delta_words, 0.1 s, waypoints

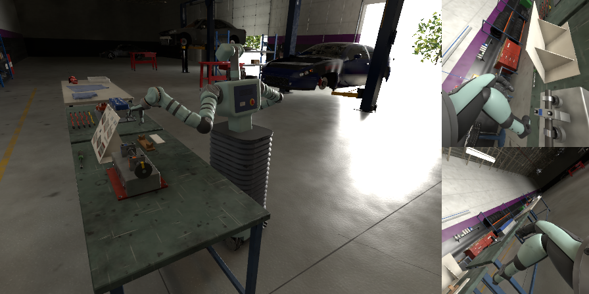R 57 516 2125, -85 5 -52, -53 -9 85, 81, tips 13 -10 103, 18 89 104, 3 90 105. L -454 385 1237, -25 95 -19, 95 19 -26, 40, tips 13 -4 97, 13 -75 98, 5 -37 62. Base. Camera 666, 1 38 92, 100 -2 0

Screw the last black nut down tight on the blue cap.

R near 1 tipaway 0 L right 27 up 41 away 21 tipnear 5 tipleft 7 close 1t500500500i500500500m500500500 B500500500
